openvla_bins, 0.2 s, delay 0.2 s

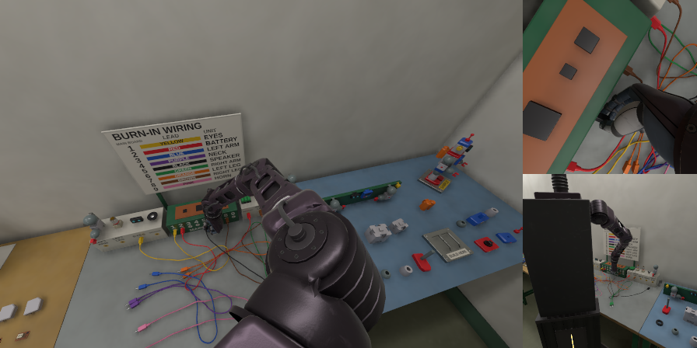R -229 227 813, -72 53 44, 69 50 53, 6, tips 13 30 105, 21 48 106, 5 50 105, -9 36 47, -18 35 42. Base. Head -60 46. Camera 794, 0 -69 -72

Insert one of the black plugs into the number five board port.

128 128 128 128 128 128 0 128 128 128 128 128 128 128 128 128 128 128 128 128 128 128 128 128 128 128 128
